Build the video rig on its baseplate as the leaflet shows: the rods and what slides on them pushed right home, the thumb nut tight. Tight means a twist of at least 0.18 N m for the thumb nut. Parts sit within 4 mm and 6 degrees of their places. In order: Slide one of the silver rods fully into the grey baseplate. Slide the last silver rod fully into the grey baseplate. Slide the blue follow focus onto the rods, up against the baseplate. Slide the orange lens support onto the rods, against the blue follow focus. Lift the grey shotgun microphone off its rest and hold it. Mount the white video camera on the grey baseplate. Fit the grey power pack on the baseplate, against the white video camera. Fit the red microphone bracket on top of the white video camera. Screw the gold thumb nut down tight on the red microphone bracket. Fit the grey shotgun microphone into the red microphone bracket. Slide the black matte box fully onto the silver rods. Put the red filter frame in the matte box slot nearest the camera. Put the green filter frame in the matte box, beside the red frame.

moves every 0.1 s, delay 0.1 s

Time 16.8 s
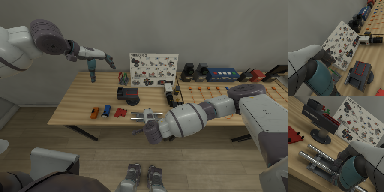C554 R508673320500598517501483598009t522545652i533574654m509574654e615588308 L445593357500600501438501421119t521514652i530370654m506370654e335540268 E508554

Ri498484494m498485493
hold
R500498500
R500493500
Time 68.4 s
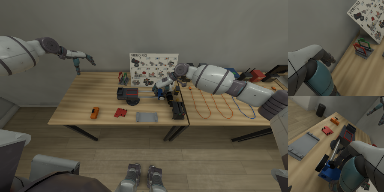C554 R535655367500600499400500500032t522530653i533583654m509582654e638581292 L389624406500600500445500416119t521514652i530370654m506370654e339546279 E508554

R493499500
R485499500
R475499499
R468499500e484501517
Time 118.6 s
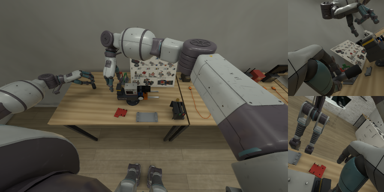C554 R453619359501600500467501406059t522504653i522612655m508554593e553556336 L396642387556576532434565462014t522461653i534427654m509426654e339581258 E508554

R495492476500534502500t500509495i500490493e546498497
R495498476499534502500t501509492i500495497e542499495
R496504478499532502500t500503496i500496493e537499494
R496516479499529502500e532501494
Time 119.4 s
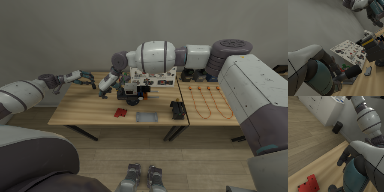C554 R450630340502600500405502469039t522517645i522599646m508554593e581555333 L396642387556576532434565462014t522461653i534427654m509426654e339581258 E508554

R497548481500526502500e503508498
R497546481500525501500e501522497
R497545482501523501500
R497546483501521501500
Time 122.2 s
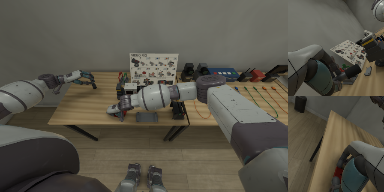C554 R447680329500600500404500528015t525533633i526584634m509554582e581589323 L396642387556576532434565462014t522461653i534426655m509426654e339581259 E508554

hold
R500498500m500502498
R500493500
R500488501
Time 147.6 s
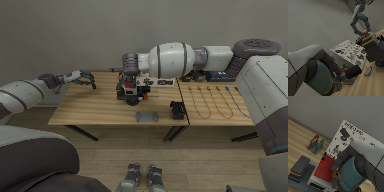C554 R482624367494600496519505598018t520537653i534575655m509577654e595553329 L396642387556576532434564462014t522461653i534427655m509426654e339581259 E508554

R499501499500556498500t504512497i499493497e447526509
R499501499500554499500e452505509
R499501499500547499500e459481510
R499500499500537498500e468471509
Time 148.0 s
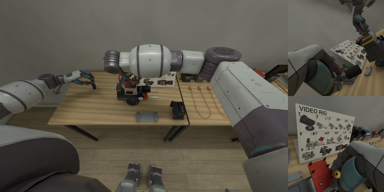C554 R483624366492600501584506553018t521537653i534575654m509577654e575560333 L396642387556576532434564462014t522461653i534427655m509426654e339581259 E508554

R499500500499524499500e480481505
hold
R500500500
hold
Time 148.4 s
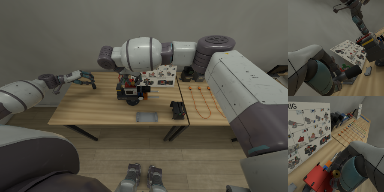C554 R483624366494600503598505519018t521538653i534576654m509577654e567553335 L396642387556576532434565462014t522461653i534427655m509426654e340581259 E508554

Rt502510498i498493498
Rt501505499i499497499m500498499e498496501
Rt499500500i501500500m500501500e498491501
R499499500t500499500i500501500e497488501
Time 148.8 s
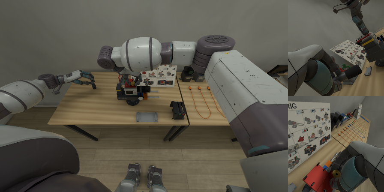C554 R482624366495600503598505519019t521537653i534576654m509577654e566552336 L396642387556576532434565462014t522461653i534427655m509426654e339581258 E508554

Rm500501500e497487501
R500495500t500499500i499501500m500501500e497481502
R500490500t500498500i500502500m500502500e497473502
R500487500499491499500t500494500i500507500m500506500e497458500
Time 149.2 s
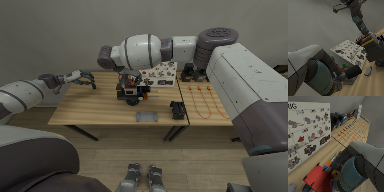C554 R482623366495600503598505519023t521536653i534578655m509579654e565546336 L396642387556576532434565462014t522461653i534427655m509426654e339581258 E508554

R500488500497478499500i500508500m500507500e502456498
R500491501497463499500e515465496
R501497500498451499500i500502500e530480495
R501499500499444500500
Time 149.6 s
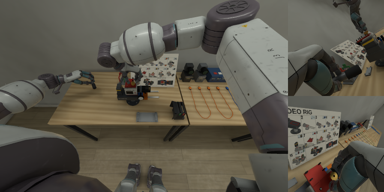C554 R482619367496600499588504547035t521530653i534586655m510586654e567530336 L396642387556576532434565462014t522461653i534427655m509426654e340581259 E508554

R501499500500443501500 Lt502482495m499509496
R501499500500443501500
R501499499500443500500e551491484
R501499500500445500500e546491484
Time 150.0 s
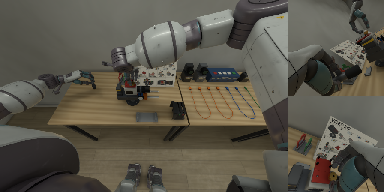C554 R482619366500600495525505597036t521530653i534586655m510587654e585524332 L395641387556576532434565462014t522461653i534427655m509426654e339581258 E508554

R500499500499449501500
R500500500499454501500e531495487
R500499501500461502500
R500499501499467502500
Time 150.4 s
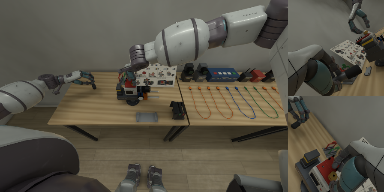C554 R483618366505600495451506587036t521530653i534586655m510587654e600520326 L396642387556576532434565462014t522461653i534427655m509426654e339581258 E508554

R501501500499469501500e506491496
R500499501499471500500
R499499502499473500500
R499500502499474501500
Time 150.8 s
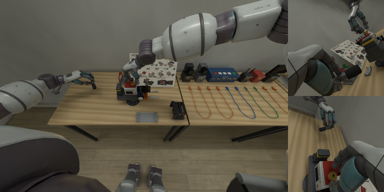C554 R483618366506600498417507555036t521530653i534586655m510587654e602516324 L396641387556576532434565462014t522461653i534427655m509426654e339581258 E508554

R500501501499474501500e504518502
R501501500500473500500
R500500500500470499500
R500501500499468499500
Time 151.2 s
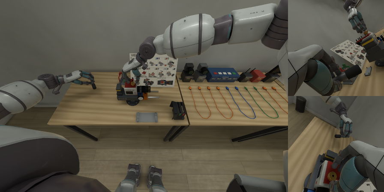C554 R482618366506600500402506519036t521530653i534586655m510587654e604523324 L396641387556576532434565462014t522461653i534427655m509426654e339581258 E508554

R500501501499467499500e490533507
R500501501500463499500
R499500500500457498500e472524511
R499502499500451498500e462519514
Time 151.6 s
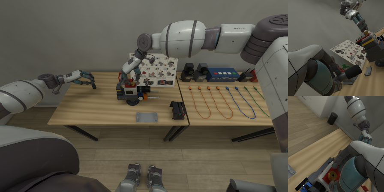C554 R483618366506600503405507469036t521530653i534586655m510587654e601538327 L395641387556576532434564462014t522461653i534427655m509426654e339581258 E508554

R499500500500446498500
R499501500500444497500e449506515
R499500500500443497500e448498513
R500499500501443497500
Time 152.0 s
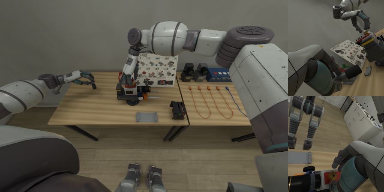C554 R483618366502600508453508412036t521530653i534586655m510587654e584544333 L396642387556577532434564462014t522461653i534427655m509426654e339581258 E508554

R500499500501442497500e455491507
R500500500502442497500e461486505
R500499500502443497500
R501501500502448497500e478486502
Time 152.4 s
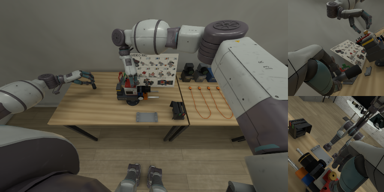C554 R482618366495600508535509407036t521530653i534586655m510587654e567541336 L396641387556576532434565462014t522461653i534427655m509426654e339581258 E508554

R501505500501457497500
R501507501501470498500
R501510501501486499500
R501510501e497500500
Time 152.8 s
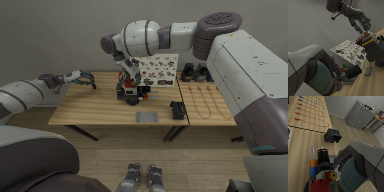C554 R482620366492600504584509446036t521530653i534586655m509587654e561538337 L396642387556576532434565462014t522461653i534427655m509426654e340581259 E508554

R500508501e497500500
R500505501
hold
hold
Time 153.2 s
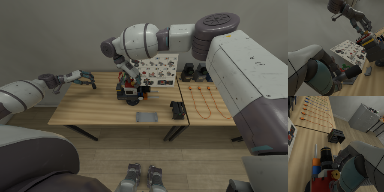C554 R482623367492600505585509448036t521530653i534586655m509587654e560538337 L396642387556576532434564462014t522461653i534427655m509426654e339581259 E508554

hold
hold
Rt500503500i500496500m500498500
R499500499t500505500i500495500m500496500
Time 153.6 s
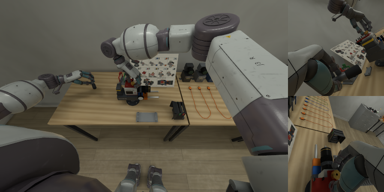C554 R482623367493600505585509448036t521530653i534586655m509587654e560538337 L396642387556576532434565462014t522461653i534427655m509426654e339581259 E508554

Rt500505500i500495500
Rt500504500i500494500m500496501
Rt500504500i500495500m500496501
Ri500494500m500495500
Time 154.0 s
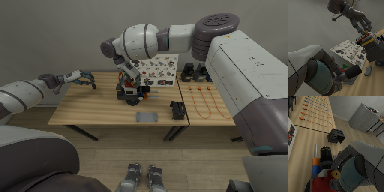C554 R482623366493600505585509448025t521535653i534579655m509582655e560539337 L396642387556576532434565462014t522461653i534427655m509426654e339581259 E508554

Rt500499500i499500500m500494500
Rt500501499i499497499m500499499
Rt501506499i499496499m499498499
Rt501511498i499493498m499496498
Rt501509498i499495498
Ri499495498
Rt501507498
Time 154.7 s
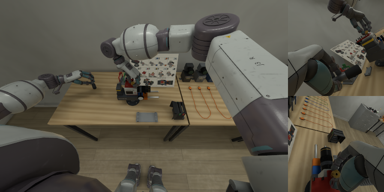C554 R482623366493600505585509448020t521537653i534577655m509578655e560538337 L396642387556576532434565462014t522461653i534427655m509426654e339581258 E508554

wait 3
R500500500500513500500
R500500499500527500500
R500501499500542501500e511513500
R500501500500552501500t501509498i499494499
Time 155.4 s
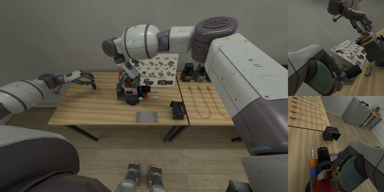C554 R482623366494600507574509433020t521537653i534577655m509578654e561541337 L396642387556576532434565462014t522461653i534427655m509426654e339581259 E508554

R500500499500556501500e526513497
R500500499500557502500t501510497i499493498e534510495
R499501499500557502500t501511497m500496498
R499501499500557502500e546506491
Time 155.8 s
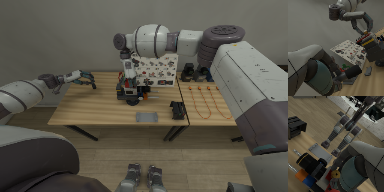C554 R483623366501599510504510401020t520537653i534577655m509578654e571546335 L396641387556576532434565462014t522461653i534427655m509426654e339581258 E508554

R499500499500557502500e549499489
R499500500500557503500m500497499
R500500500501553503500e546491486
R500500500501549503500
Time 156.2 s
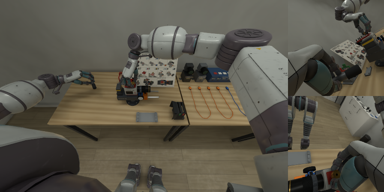C554 R482623366508599506428510431019t520537653i534576654m509577654e589546331 L396642387556576532434565462014t522461653i534427655m509426654e339581258 E508554

R499500500501544502500e529476489
R499500500501538502500
R499500500501533502500e512469493
R499500499501531502500t504511498m500496499
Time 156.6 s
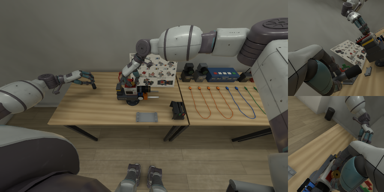C554 R482624366510599501401510490019t519537653i534576654m509578654e601537327 L395641387556576532434565462014t522461653i534427655m509426654e339581258 E508554

R499500500501530501500
R499500500500528501500
R499500499500527501500e504497498
R499501499500528501500e512525498
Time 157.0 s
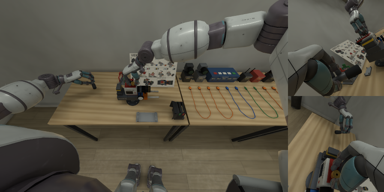C554 R482624366509600497406509534019t520537653i534576654m509578654e602523326 L396642387556576532434565462014t522461653i534427655m509426654e339581259 E508554

R500501500501532501500e510533499
R500500501501535500500
R499500500500537500500
R499500500500541500500e485511508 Lt501482494
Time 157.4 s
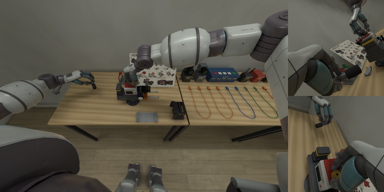C554 R482624366505600494432508572019t520538653i534576654m509578654e604533325 L395641387556576532434564462014t522461653i534427655m509426654e339581258 E508554

R500500500501545499500
R500500500501550499500e467510513
R500500500500554499500e459511514
R499500500500557499500e454514515
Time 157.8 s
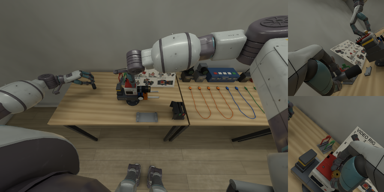C554 R482624366500600492490508599019t521538653i534576654m509578654e597538329 L396641387556576532434564462014t522460653i534427655m509426654e339581258 E508554

R500501499500558499500e453518514
R500500499500558499500
R500501499499557499500e455510509
R500501499499551499500e457486508
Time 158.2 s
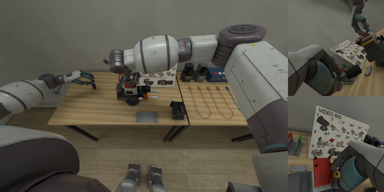C554 R482624366492600495567509573019t521538653i534576654m509578654e580546334 L396642387556576532434565462014t522460653i534427655m509426654e339581258 E508554

R499500499499541498500e464475505
R499500499499528498500e475480503
R500500499499513499500
R500500499
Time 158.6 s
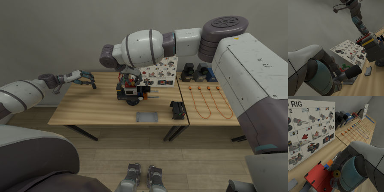C554 R482624367491600500597509522019t521538653i534576654m509579654e566539336 L396642387556576532434565462014t522460653i534427655m509426654e340581259 E508554

hold
Rt502508498i499495499
hold
hold
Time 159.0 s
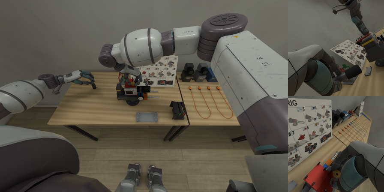C554 R482624366491600499598509519019t521538653i534576655m509578654e565538336 L396641387556576532434565462014t522460653i534427655m509426654e339581258 E508554

Rt501507499m500496499
R499500498t501508498
Rt502509497i499494498m500495498
Rt502510497i498493498
hold
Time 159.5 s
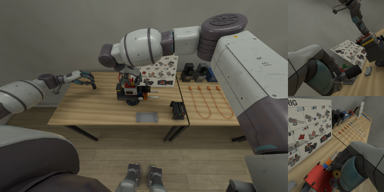C554 R482624366492600499598508519019t521538653i534577655m509579655e565538336 L396642387556576532434564462014t522460653i534427655m509426654e339581258 E508554

Rt501508498i499495499m500496499
Rt500503500i500498500m500499500
Rt500499500i501500500m500501500
R500499500
R500498500t500499500i500501500m500501500
R500494500t500499500e500493500
